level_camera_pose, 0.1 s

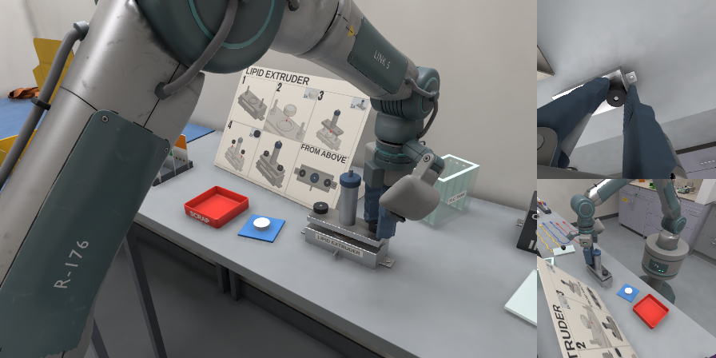R 191 398 535, -1 100 0, 24 0 -97, 28. Camera 473, -2 47 88, 100 4 0
R548600384499600500524500403028

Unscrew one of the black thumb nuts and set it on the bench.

R548599384500600500536500407018
